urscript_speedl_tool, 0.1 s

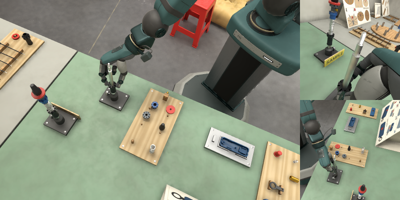R -82 613 378, -6 90 -43, -99 0 15, 12, tips 16 28 124, 15 66 125, 7 44 66. Camera 718, 6 89 46, 100 -7 0

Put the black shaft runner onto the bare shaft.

speedl(in_tool([0.000, 0.000, 0.000, 0.03, 0.00, -0.03]), a=5)
rq_move(228)
set_thumb([0.000, -0.033, 0.010])
set_index([-0.005, 0.042, 0.019])
set_middle([0.000, 0.000, 0.000])
